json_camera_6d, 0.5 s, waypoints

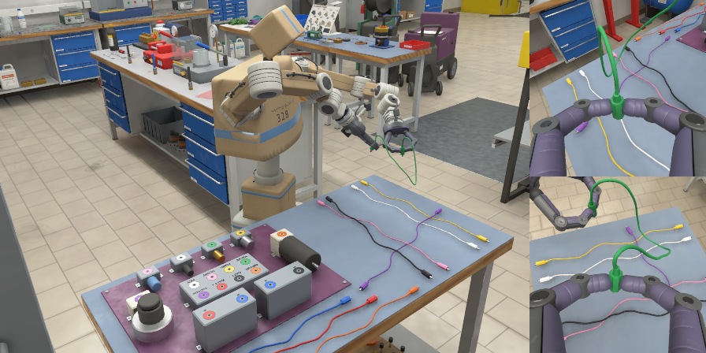R 366 -100 1608, 69 56 46, 27 38 -88, 7, tips 0 -14 131, 0 10 130. L 489 -86 1698, 7 80 -60, -99 12 5, 6, tips 0 12 128, 0 -11 130. Base. Camera 906, -4 -90 -44
{"right": {"position": [0.366, -0.100, 1.608], "rotation": [0.674, -0.730, -0.113, 0.268, 0.385, -0.883], "gripper": 0.007, "thumb": [0.000, -0.014, 0.131], "index": [0.000, 0.010, 0.130]}, "left": {"position": [0.489, -0.086, 1.698], "rotation": [-0.116, -0.594, -0.796, -0.991, 0.123, 0.053], "gripper": 0.006, "thumb": [0.000, 0.012, 0.128], "index": [0.000, -0.011, 0.130]}, "base": [0.000, 0.000, 0.000]}

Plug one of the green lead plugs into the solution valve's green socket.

{"right": {"position": [0.367, -0.098, 1.609], "rotation": [0.669, -0.733, -0.119, 0.267, 0.387, -0.883], "gripper": 0.000, "thumb": [0.000, -0.003, 0.123], "index": [0.000, -0.008, 0.117]}, "left": {"position": [0.489, -0.088, 1.696], "rotation": [-0.116, -0.593, -0.796, -0.991, 0.122, 0.053], "gripper": 0.000, "thumb": [0.000, -0.010, 0.112], "index": [0.000, 0.023, 0.098]}, "base": [0.000, 0.000, 0.001]}
